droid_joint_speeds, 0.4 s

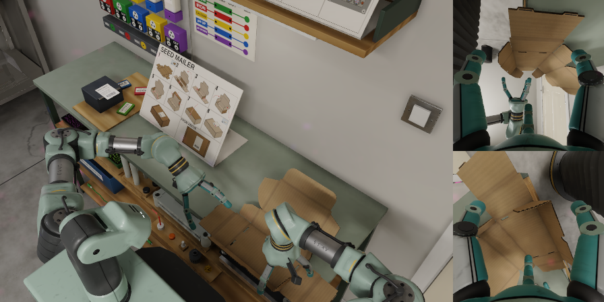R joints 91 28 -99 117 -128 99 118, 430 -85 80, 7 0 -100, -52 86 -4, 142, tips 0 -82 146, 71 41 146, -71 41 146. L joints 64 65 -77 111 -80 55 51, 445 178 92, 9 -76 -64, 83 42 -38, 142, tips 0 82 146, 71 -41 147, -71 -41 147. Torso joints 331. Base. Camera -66 -347 1106, 51 47 -72, 68 -73 0

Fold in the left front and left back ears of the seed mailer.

[0.00, -0.01, 0.00, 0.01, 0.00, 0.01, 0.01, 0.00, 0.000, 0.000, 0.000, 0.000, 0.000, 0.000, 0.000, 0.000, 0.000, -0.16, -0.21, 0.09, -0.37, 0.33, 0.15, -0.58, 0.00, 0.000, 0.000, 0.000, 0.000, 0.000, 0.000, 0.000, 0.000, 0.000, 0.000, 0.000, 0.000, 0.000]
